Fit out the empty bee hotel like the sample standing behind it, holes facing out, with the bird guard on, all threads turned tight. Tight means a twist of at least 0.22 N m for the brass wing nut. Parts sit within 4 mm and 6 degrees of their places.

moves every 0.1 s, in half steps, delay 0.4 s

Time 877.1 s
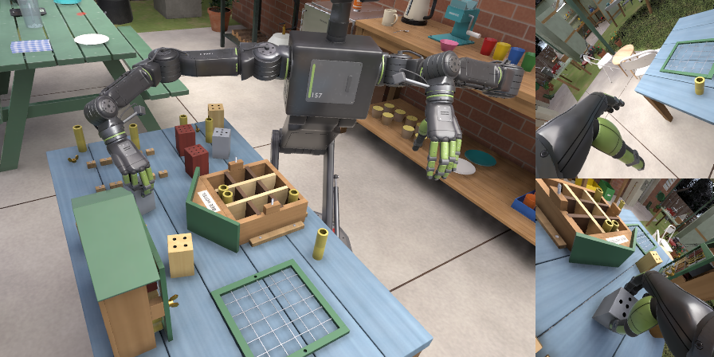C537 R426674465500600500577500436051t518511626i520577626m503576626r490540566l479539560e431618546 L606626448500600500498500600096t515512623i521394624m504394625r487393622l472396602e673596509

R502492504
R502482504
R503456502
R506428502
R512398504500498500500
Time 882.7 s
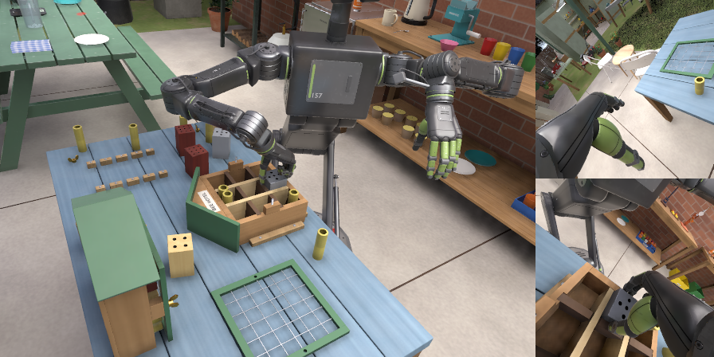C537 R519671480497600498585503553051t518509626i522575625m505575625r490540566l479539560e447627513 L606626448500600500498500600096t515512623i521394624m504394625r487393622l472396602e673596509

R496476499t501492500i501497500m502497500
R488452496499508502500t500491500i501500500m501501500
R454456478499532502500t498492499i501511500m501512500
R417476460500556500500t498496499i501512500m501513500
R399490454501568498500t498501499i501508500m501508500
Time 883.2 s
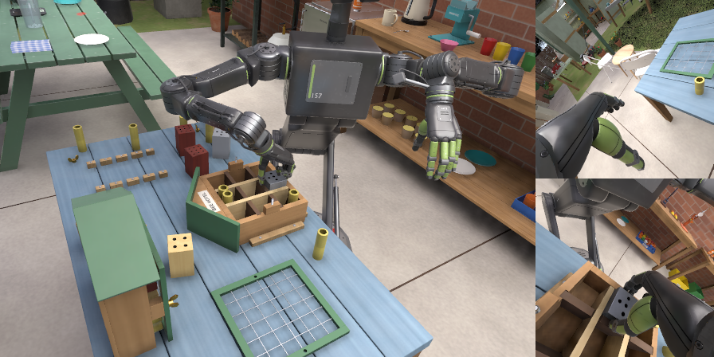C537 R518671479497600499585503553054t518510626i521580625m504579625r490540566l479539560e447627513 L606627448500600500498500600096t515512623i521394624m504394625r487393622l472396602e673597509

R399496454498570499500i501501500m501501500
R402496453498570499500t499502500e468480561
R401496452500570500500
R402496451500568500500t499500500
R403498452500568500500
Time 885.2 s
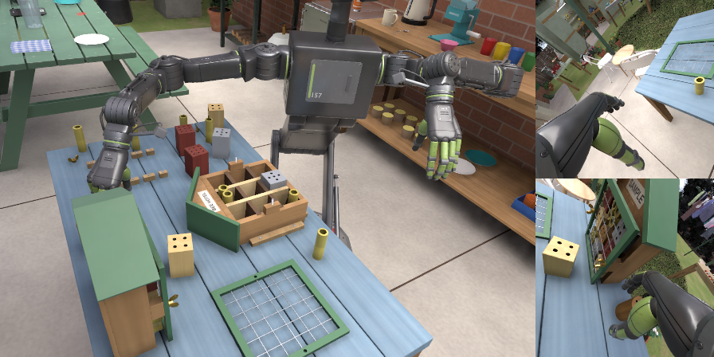C537 R420663431500600500475500403070t515504625i523590625m506590625r490540566l479539560e436619531 L606626448500600500498500600096t515512623i521394624m504394625r487393622l472396602e673596509

R490496493500510503500
R498496499
R503496500
hold
hold
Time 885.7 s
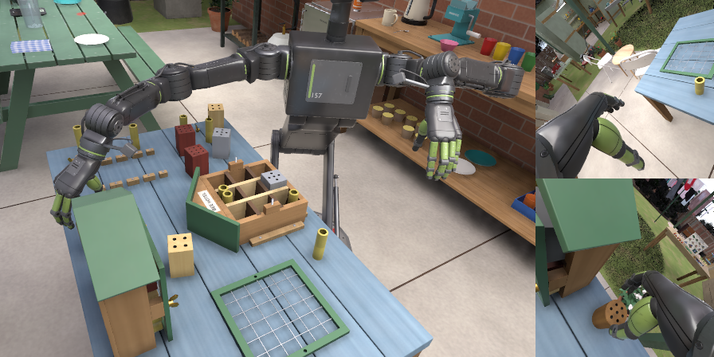C537 R405663423500600500441500419070t515504625i523590625m506590625r490540566l479539560e444618515 L606627448500600500498500600096t515512623i521394624m504394625r487393622l472396602e673596509

hold
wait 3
R505496504
hold
hold
hold
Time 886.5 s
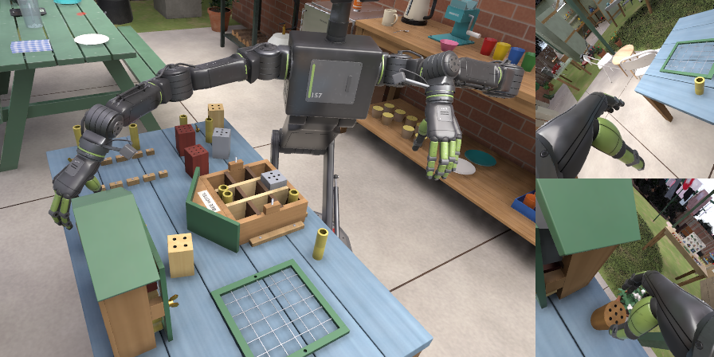C537 R405663423499600500441500419070t515504625i523590625m506590625r490540566l479539560e445618514 L606626448500600500498500600096t515512623i521394624m504394625r487393622l472396602e673596509

R506516512498502499500t500503500i500497500m500497500
R508536519498504499500t500508500i500495500m500495499r500500499l500500499
R505544516t500502500i500498500m500497500r499500500l501500500
R502540507t500510499i500494500m500494499r500500499l500500499
R502526501t500498499i500501500m500501500r500500501l500500501
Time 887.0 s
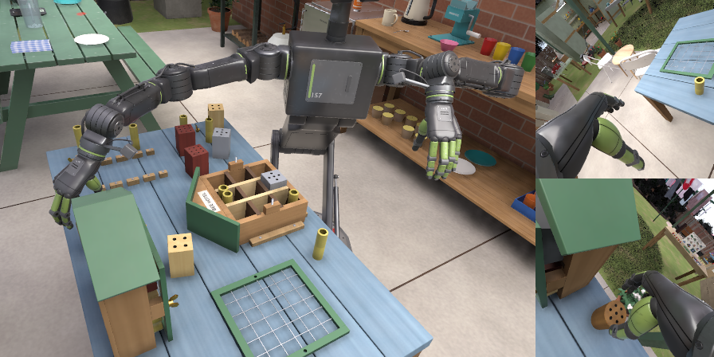C537 R405663423499600500441500419070t515504625i523589625m506590625r490540566l479539560e445618515 L606626448500600500498500600096t515512623i521394624m504394625r487393622l472396602e673596509

R503508500t500497500
R503498502
hold
hold
hold
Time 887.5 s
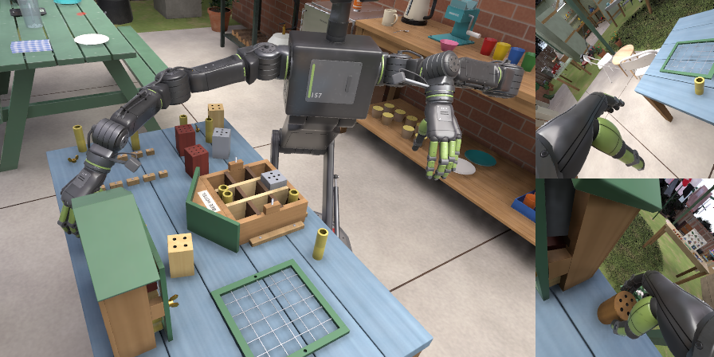C537 R406674425500600500440500420058t515511624i523585625m506585625r490540566l478539559e443623518 L606626448500600500498500600096t515512623i521394624m504394625r487393622l472396602e673596509

Rt501508500i498494500m498494501
Rt502514500
hold
Ri499498500m499497500
Rt501510499i499498500m499495499
Rt501513498i499496500m499493498
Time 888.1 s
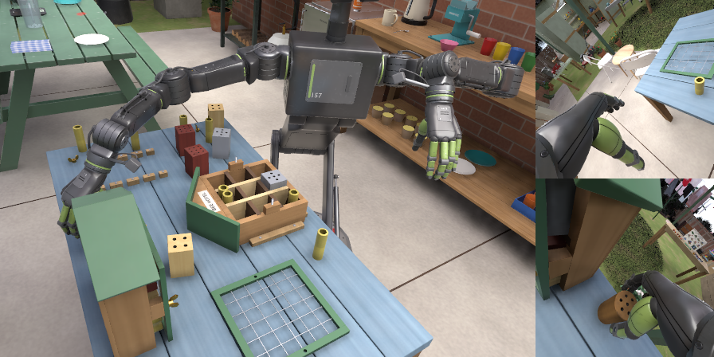C537 R406674425500600500440500420065t515507625i523587625m506587625r490540567l478539560e442623518 L606626448500600500498500600096t515512623i521394624m504394625r487393622l472396602e673596509

Ri499495500m499492497
Ri499493500m500490497
Ri500492500m501489497
Ri501491499m502488497
hold
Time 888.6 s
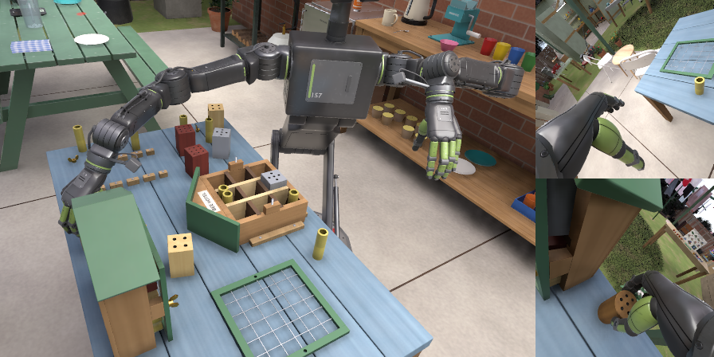C537 R406674425500600500440500420050t517517625i521582625m503582626r490540567l478539560e442623518 L606626448500600500498500600096t515512623i521394624m504394625r487393622l472396602e673596509

hold
R502468501
R503434502
R506396505500498500500e498460503
R514376511500494500500e494452505
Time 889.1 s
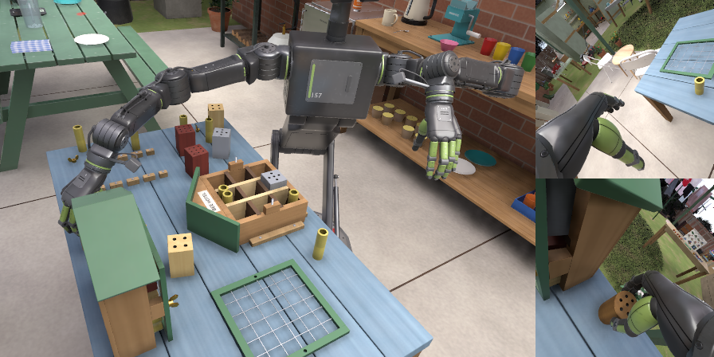C537 R406674425500600500440500420049t518515625i521579625m504580624r490540567l478539560e442623518 L606626448500600500498500600096t515512623i521394624m504394625r487393622l472396602e673596509

R535378527500482500500
R560398543500468500500
R582434560500456500500
R600466571500448500500
R609488575500442500500
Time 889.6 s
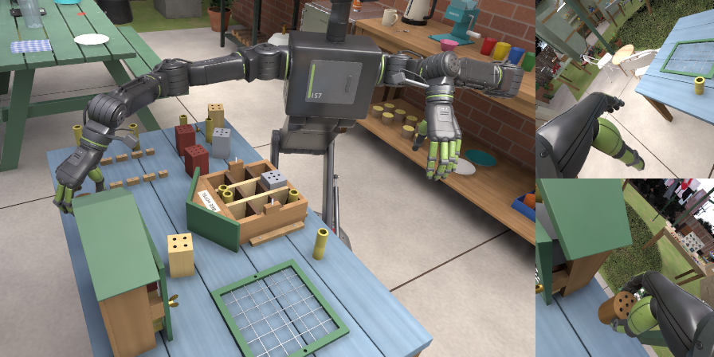C537 R407655426500600500441500419049t518515625i522579625m504579624r490540567l478539560e441615519 L606626448500600500498500600096t515512623i521394624m504394625r487393622l472396602e673596509

R614496574501440498500
R617498571501440498500
R619500565501440498500
R624500559501440498500
R626498553501440498500
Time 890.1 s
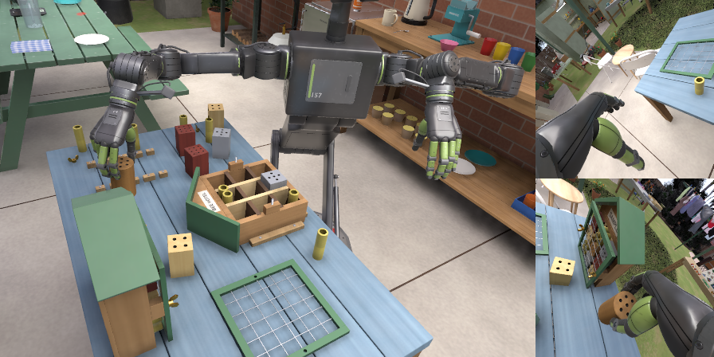C537 R429640441499600499478499403049t518515625i522579625m504579624r490540567l478539560e433613537 L606626448500600500498500600096t515512623i521394624m504394625r487393622l472396602e673596509

R628498547501440498500
R629498542501440498500
R632498538501440498500
R630498534501442498500e509496454 Le500502500
R618502529501448498500
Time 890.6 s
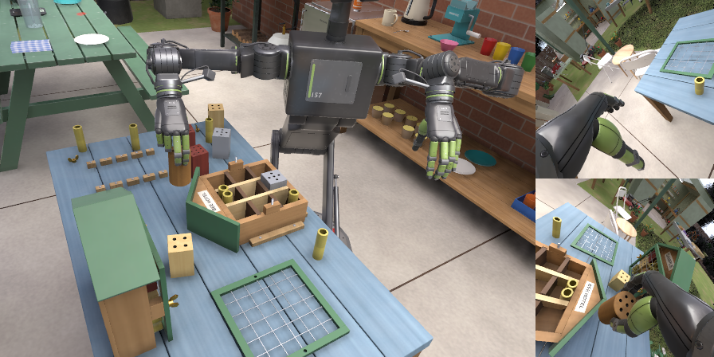C537 R460640457499600500532500405049t518515625i522579625m504579624r490540567l478539560e430613548 L606626448500600500498500600096t515512623i521394624m504394625r487393622l472396602e673596509

R601506526498456499500
R574512521500468497500
R546514512501480498500
R522512507500490500500
R512510504500494500500
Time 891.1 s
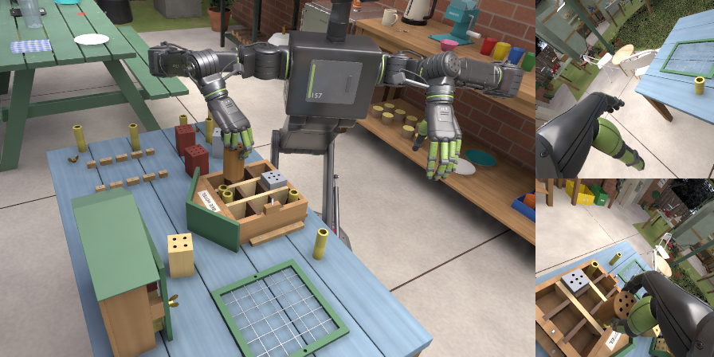C537 R490640466499600500572500431049t518515625i522579625m504579624r490540567l478539560e433613539 L606627448500600500498500600096t515512623i521394624m504394625r487393622l472396602e673597509

R505508504
R503504502
R502500501
R502500501
hold
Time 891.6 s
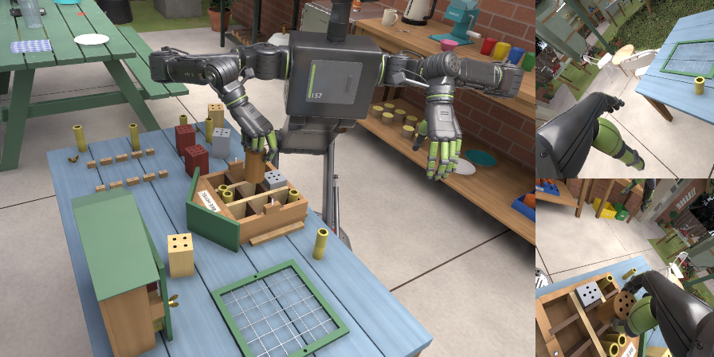C537 R505644469500600500586500449049t518515625i522579625m504579624r490540567l478539560e435614533 L606626448500600500498500600096t515512623i521394624m504394625r487393622l472396602e673596509

hold
hold
hold
hold
hold
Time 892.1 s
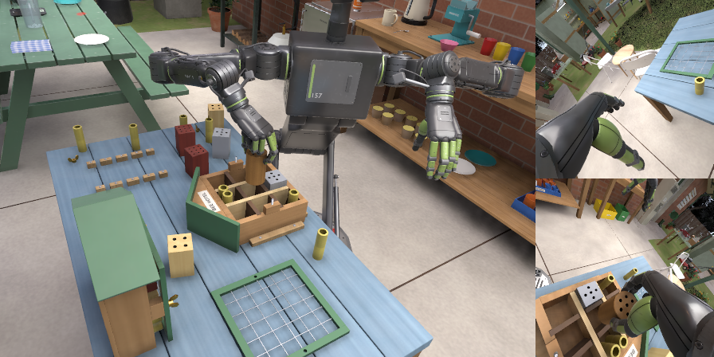C537 R505645469500600500586500449049t518515625i522579625m504579624r490540567l478539560e435615533 L606626448500600500498500600096t515512623i521394624m504394625r487393622l472396602e673596509

hold
R499498502
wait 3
R498506503504494501500
R494520505507488500500
R496532505507490500500
R499538504
R502536501
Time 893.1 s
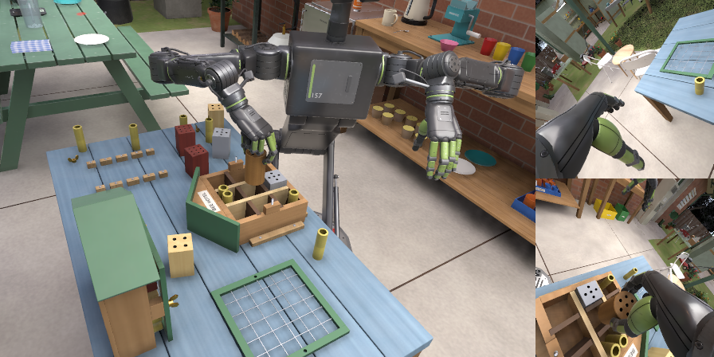C537 R504645469500600501586500449049t518515625i522579625m504579624r490540567l478539560e434615533 L606626448500600500498500600096t515512623i521394624m504394625r487393622l472396602e673596509

R502530501
R500514503
R500502503
hold
hold
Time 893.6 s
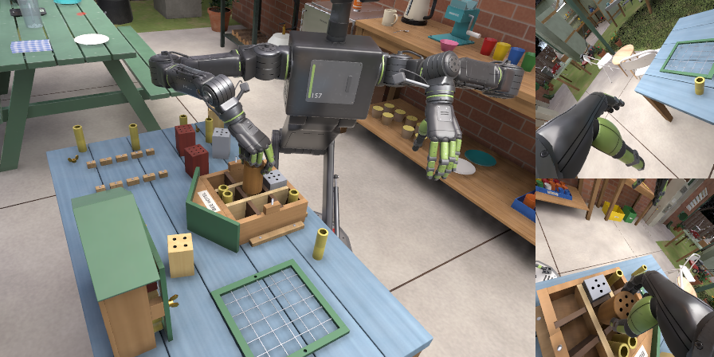C537 R504655470500600505589503455049t518515625i522579625m504579624r490540567l478539560e435617533 L606626448500600500498500600096t515512623i521394624m504394625r487393622l472396602e673596509

R502518501
R502538501
R500552500
R500554500499500502500
R502550501
R502538501
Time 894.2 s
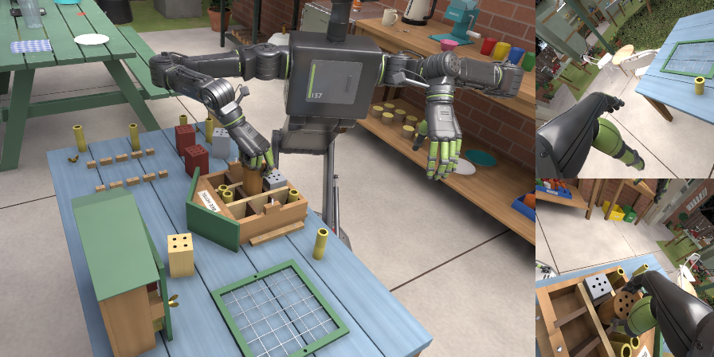C537 R504658470500600505589503454049t518515625i522579625m504579624r490540567l478539560e434618533 L606626448500600500498500600096t515512623i521394624m504394625r487393622l472396602e673596509

R500520503
R500506503
Ri499504500m500504502
Ri498506501m499504503
Rt499511499i499505501m500503502
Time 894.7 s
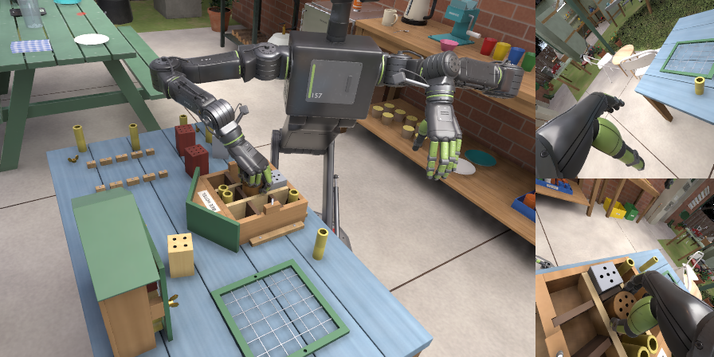C537 R504671470499600505589503455049t519515625i522578625m504579624r490540567l478539560e434621534 L606626448500600500498500600096t515512623i521394624m504394625r487393622l472396602e673596509

Rt500502500i500498500m500499500
Rt500496500i501497499
Rt500494500i501499499m500500499
R499506502t500494500i501502500m500502500
hold
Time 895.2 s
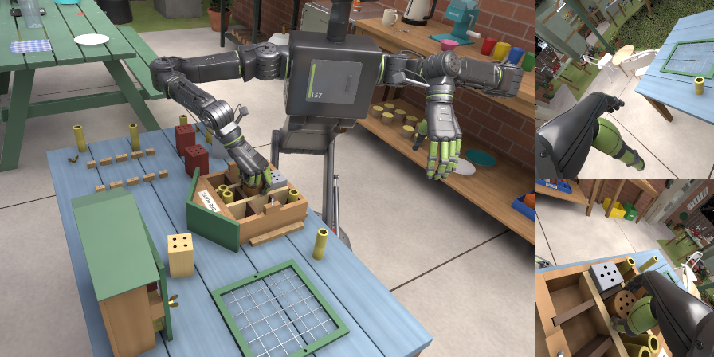C537 R503671470499600504589502454050t519517625i520582626m504582625r490540567l478539560e434621534 L606626449500600500498500600096t515512623i521394624m504394625r487393622l472396602e673597509

hold
Rt499497500i500503500m500503500
R499502504t499496500
R498480506i500503500m500503501
R490456510500502500500t499496500i500503500
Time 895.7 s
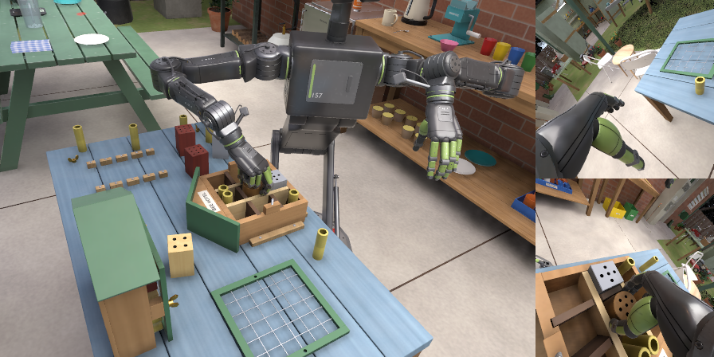C537 R504672469499600504589503455053t519513625i521581625m504581624r490540567l478539560e434621534 L607627448500600500498500600096t515512623i521394624m504394625r487393622l472396602e673597509

R459454531498508499500t499499500i501501500m501499501
R424472558498512499500t499501500
R403488572500516500500i501499500
R398496575500516500500t499501500i501499500
R399500574500516500500t498501500m501500500e499472624
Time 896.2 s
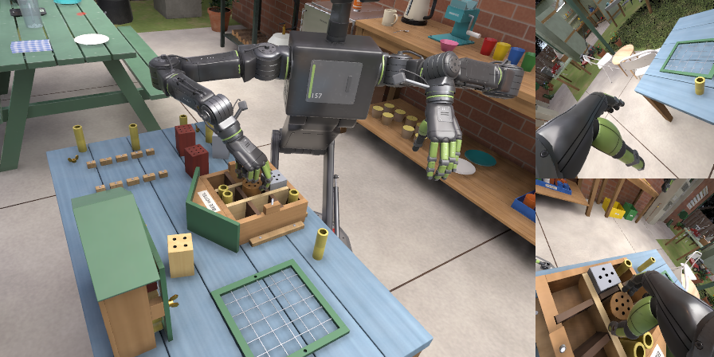C537 R502666471499600504588503454062t518508625i521585625m504585624r490540567l478539560e434620535 L606627448500600500498500600096t515512623i521394624m504394625r487393622l472396602e673597509

R401500571499516502500i501500500e511478618
R402498569499516502500e519478610
R401498571500518500500e527478601
R400498572500518500500e531484591
R400498572499516502500e533492583
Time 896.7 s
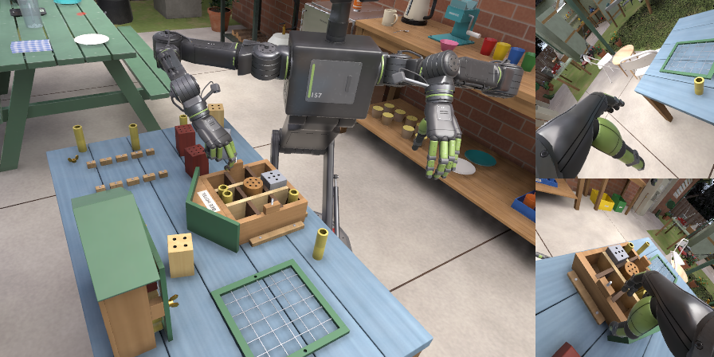C537 R476664490500600503581501441059t516509625i523584625m505583625r490540567l478539560e430611567 L606626448500600500498500600096t515512623i521394624m504394625r487393622l472396602e673596509

R401498571499516502500e533498573
R401498571500516500500
R401498571500516500500
R401498571499516502500
R401498571500516503500
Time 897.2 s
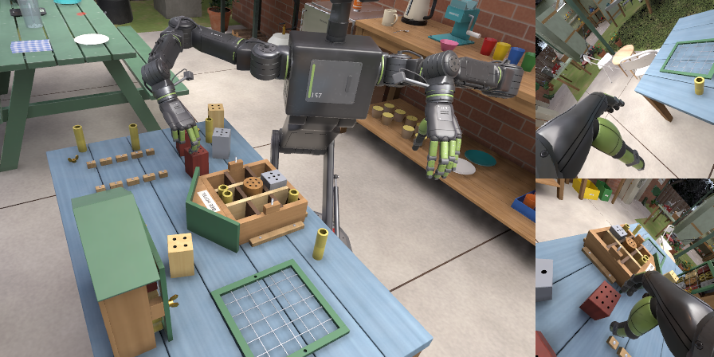C537 R449664509500600501570501429059t516509625i523584625m506583625r490540567l478539560e437607594 L606626449500600500498500600096t515512623i521394624m504394625r487393622l472396602e673597509

R402498569500516503500
R405498569499516502500
R412498564500516500500
R431498548502512501500
R454498531500508503500
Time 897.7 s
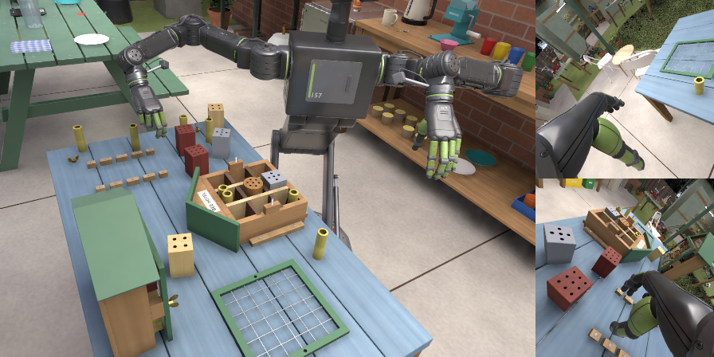C537 R421664528500600500559500419059t516509625i523584625m506583625r490540567l478539560e444608606 L606626449500600500498500600096t515512623i521394624m504394625r487393622l472396602e673597509

R478498516
R491498508502502501500
hold
R500498500
hold
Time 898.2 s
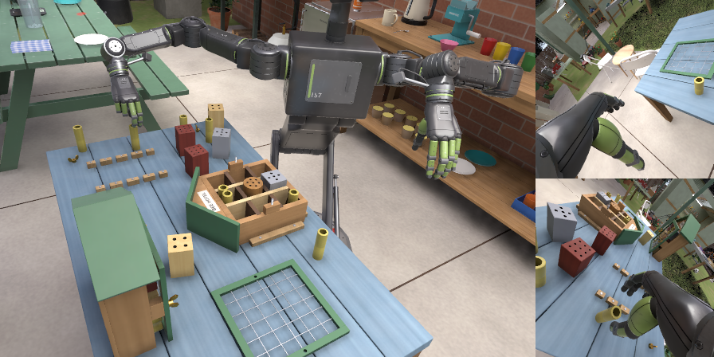C537 R402664541500600499549499413059t516509625i523584625m506583625r490540567l478539560e444610607 L606626449500600500498500600096t515512623i521394624m504394625r487393622l472396602e673597509

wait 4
R502498497
hold
hold
hold
Rt499511500i500489500m500490501
hold
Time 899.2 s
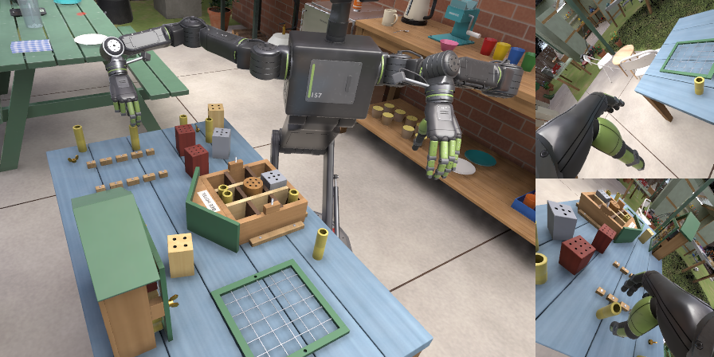C537 R402664542500600500549500413059t516509625i523584625m506583625r490540567l478539560e444610607 L606626449500600500498500600096t515512623i521394624m504394625r487393622l472396602e673597509

Rt500504500i500498500m500498500r500500499l501500499
Rt501516497i500492499m500493498r500500497l501500498
Rt500504499i500497500m500496499r500500499l500500499
Rt501517496i499489498m500489497r500500498l500500499
Rt500495501i500501500m500501501r500500501l500500501
hold
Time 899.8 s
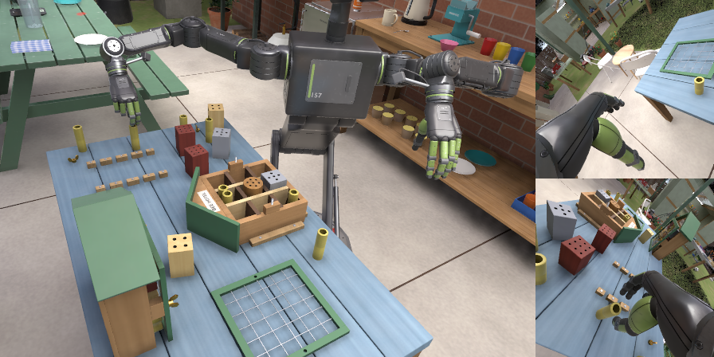C537 R402664542500600500549500413043t515518625i523576625m506576625r490540566l479539560e444610607 L606626449500600500498500600096t515512623i521394624m504394625r487393622l472396602e673597509

Rt499491502
Rr500500501
R503508500
R506528499
R506540499
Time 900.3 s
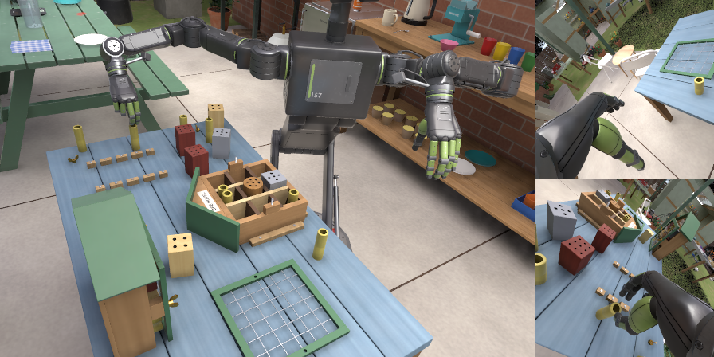C537 R402664542500600500549500413034t515523624i523572625m506572625r490540565l479539559e444610607 L606626449500600500498500600096t515512623i521394624m504394625r487393622l472396602e673597509

R503540500
R503528500
R503512500
R503502500500500500500
hold
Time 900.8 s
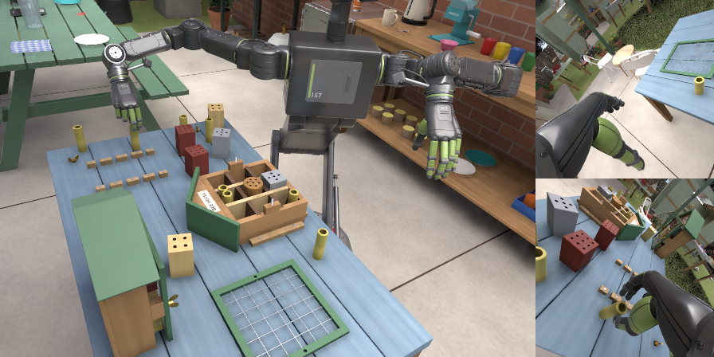C537 R402671542500600500549500413037t515521624i523572625m506573625r490540566l479539559e444612607 L606626449500600500498500600096t515512623i521394624m504394625r487393622l472396602e673597509

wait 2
Rt501512500i498494500m498493500
hold
Rt501510500
hold
Rt501505499m500497499
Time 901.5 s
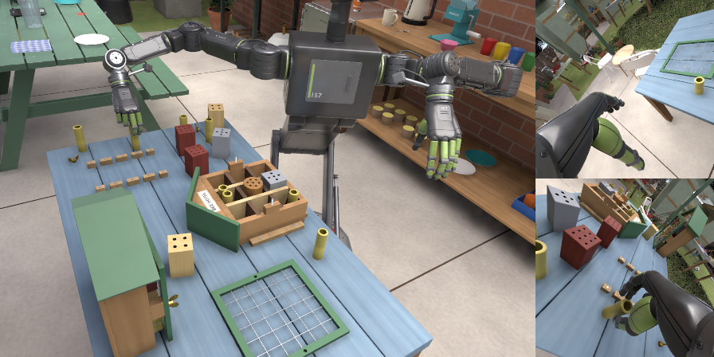C537 R402674542500600500549500413037t515521624i523572625m506573625r490540566l479539559e444614607 L606626449500600500498500600096t515512623i521394624m504394625r487393622l472396602e673597509

Rt500507499m500495499
Rt500509498m501494499
Rt500510497i499498500m501493498
Rt499510497i498497501m501492498
Rt499511496i498495500m501491496
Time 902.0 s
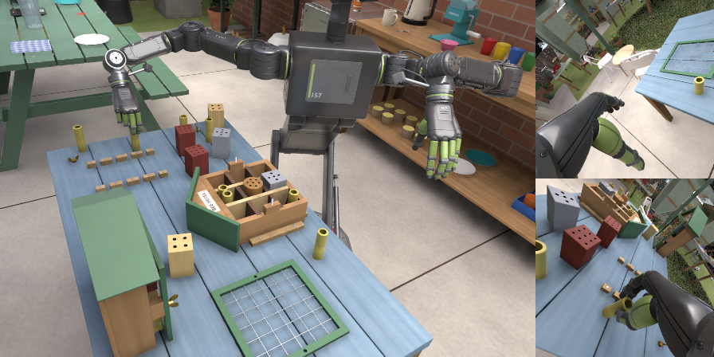C537 R402674542500600500549500413022t516531625i522567625m504568626r490540566l479539559e444614607 L606626449500600500498500600096t515512623i521394624m504394625r487393622l472396602e673597509

hold
hold
R500468500t497502500i502499499m499499500
R503434500t496503500i503501499
R508402496t496504500i504502499m498498500
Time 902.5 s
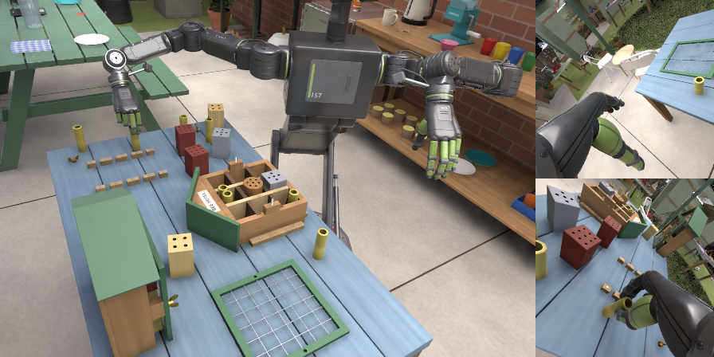C537 R402674542500600500549500413020t517532625i520567626m504567626r490540566l479539559e444614607 L606626449500600500498500600096t515512623i521394624m504394625r487393622l472396602e673597509

R516384489t498507499i502501499m499497499
R536386469t499508498i499500500m500495498e502454497
R559404449t500510496m502493496
R579436429
R592466419
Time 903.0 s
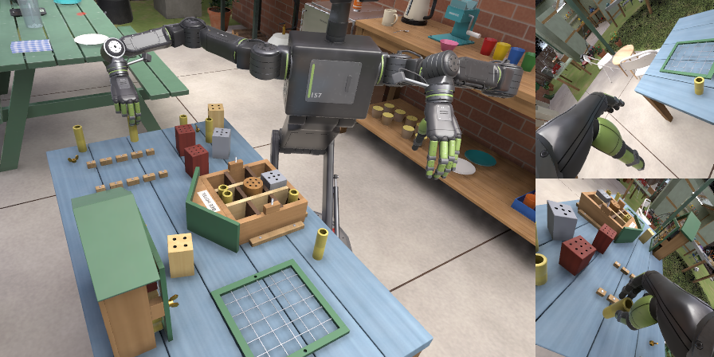C537 R403662541500600500549500413021t514531625i523567625m503568626r490540566l479539559e444610607 L606626449500600500498500600096t515512623i521394624m504394625r487393622l472396602e673597509

R598484414t499500500i499498501m501495500
R598494414500500497500i498497501m501493500
R599498412m501491500
R599500412t500505499i498497499m500490498
R599498412t501509499m500490497
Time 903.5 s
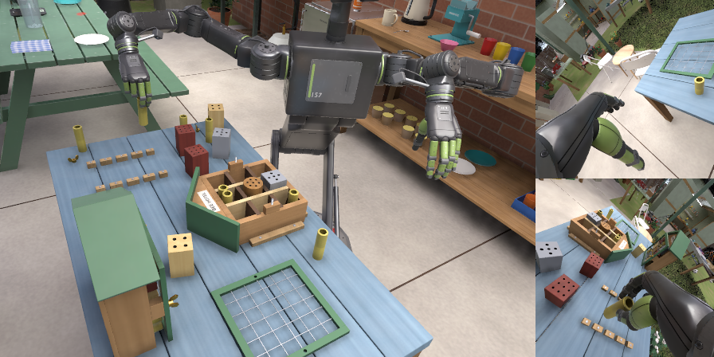C537 R419641527499600500549501413020t514533624i522567625m504569625r490540566l479539559e445601607 L606626449500600500498500600096t515512623i521394624m504394625r487393622l472396602e673596509

R598498414t502513498i500501499m499492496
R600498415
R601498413
R598498414
R597498415
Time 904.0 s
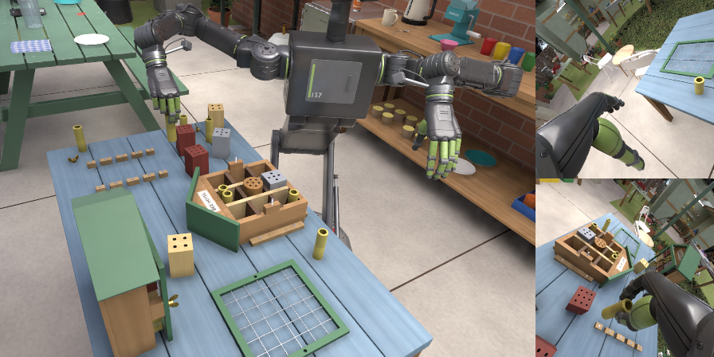C537 R445640503500600500549501413021t513528625i519564626m504565627r490540566l479539559e440597596 L606626449500600500498500600096t515512623i521394624m504394625r487393622l472396602e673596509

R597498418501500498500
R596500420
R587504425
R577506435
R557508455
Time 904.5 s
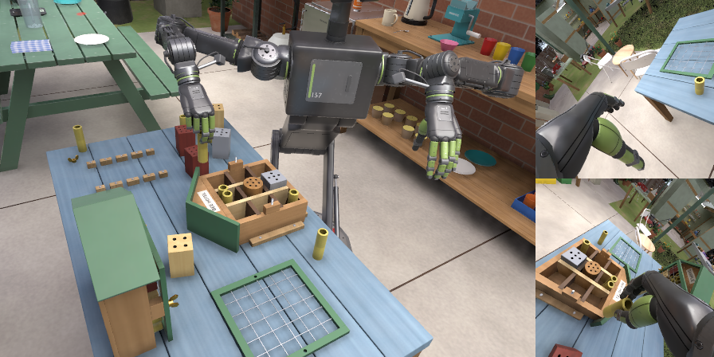C537 R471641480499600500549500413020t516531626i520567625m503566626r490540566l479539559e431603569 L606626448500600500498500600096t515512623i521394624m504394625r487393622l472396602e673596509

R538512473
R520512487
R509510494
R503508500
R502504501
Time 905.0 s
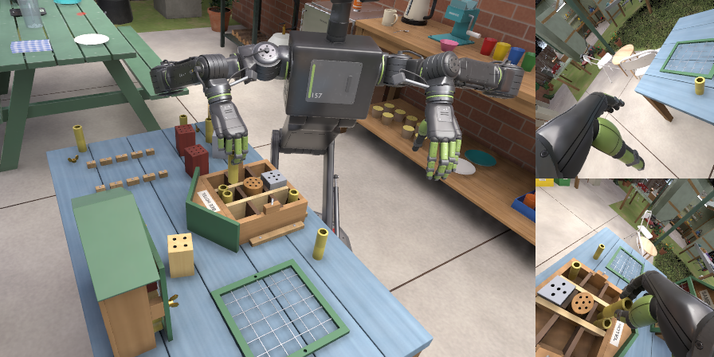C537 R491642461500600501549501413020t516531626i520567625m503566626r490540566l479539559e435626534 L606627448500600500498500600096t515512623i521394624m504394625r487393622l472396602e673596509

R502502501
hold
hold
R500498503
hold
